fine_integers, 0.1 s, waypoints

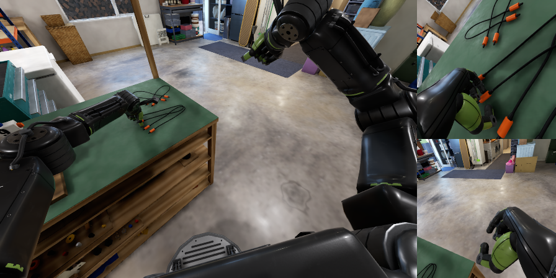R 569 -250 327, 57 40 -72, 57 -82 0, 11, tips 18 28 106, 18 65 108, 6 43 74, -10 40 66, -22 39 60. L 717 213 -2, -2 8 -100, -97 -26 0, 13, tips 17 -27 106, 18 -67 108, 6 -43 75, -10 -40 66, -22 -39 59. Base. Camera 101 -17 491, 65 -14 -74, -21 -98 0
56917,-24991,32722,-25926,-8191,-10587,1104,1783,2830,10611,1758,6520,10767,647,4349,7388,-1010,4022,6564,-2154,3942,5975,71717,21337,-249,-24560,18791,972,1322,1721,-2681,10637,1761,-6658,10813,605,-4348,7451,-998,-4001,6595,-2157,-3939,5930,0,0,0

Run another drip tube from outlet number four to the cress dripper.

56943,-24975,32709,-25933,-8284,-10615,1198,1785,2824,10612,1786,6559,10696,646,4356,7405,-1015,4016,6532,-2155,3998,5888,71770,21309,-571,-24642,18654,1083,1336,1727,-2663,10638,1759,-6658,10809,578,-4359,7375,-1002,-3994,6596,-2125,-3946,5913,-12,-29,-5
